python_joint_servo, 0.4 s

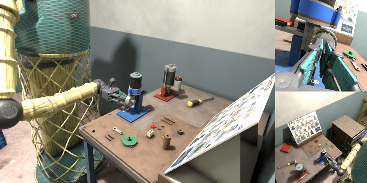R joints 31 21 77 114 -64 101 94, 468 93 60, 100 0 0, 0 -100 0, 7. Torso joints 820. Base. Camera 1003 -466 490, -57 69 -43, 75 66 6
arm.servo_j([0.539, 0.373, 1.344, 1.981, -1.109, 1.769, 1.637])
arm.gripper.move(0.007)
torso.move(0.820)
base.move(0.000, 0.000, 0.000)

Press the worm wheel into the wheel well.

arm.servo_j([0.553, 0.374, 1.355, 1.971, -1.086, 1.752, 1.646])
arm.gripper.move(0.000)
